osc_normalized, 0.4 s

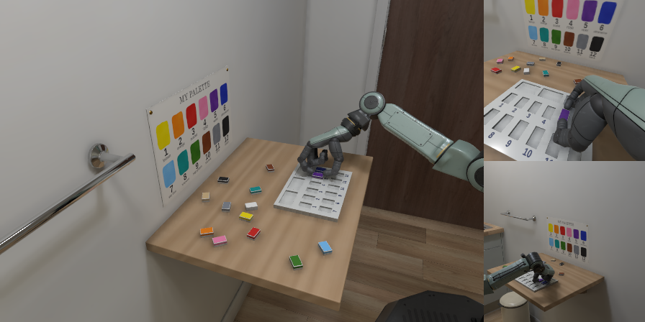R 522 -104 817, 8 46 -88, 98 -18 -1, 14, tips 22 32 130, 23 77 131, 8 54 76, -14 52 67. Base. Camera 531 823 1375, 21 -85 -48, -98 -22 -3

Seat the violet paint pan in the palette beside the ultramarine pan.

[-0.001, 0.000, 0.001, 0.000, 0.000, 0.000, 0.75, -0.001, -0.042, 0.016, -0.008, 0.056, 0.020, 0.000, 0.000, 0.000, 0.000, 0.000, 0.000, 0.000, 0.000, 0.000]
